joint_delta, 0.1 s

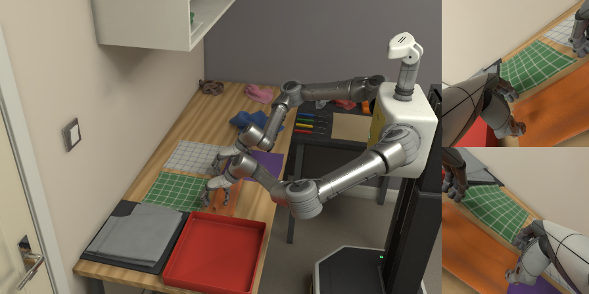R joints 71 34 -85 94 37 -69 89, 718 -29 42, 0 0 -100, 100 0 0, 54, tips 13 16 134, 24 86 135, 7 85 135, -11 86 131. L joints 63 49 -79 99 37 -62 79, 728 174 42, -1 0 -100, -100 0 1, 54, tips 13 -16 134, 25 -86 135, 7 -86 136, -12 -86 131. Torso joints 678. Base. Camera 493 1594 1195, 13 -84 -53, -99 -15 0

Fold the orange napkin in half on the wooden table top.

R503501502503503497499499t500500500i500500500m500500500r500500500 L502503502506503496500499t500500500i500500500m500499499r500500500 B500500500
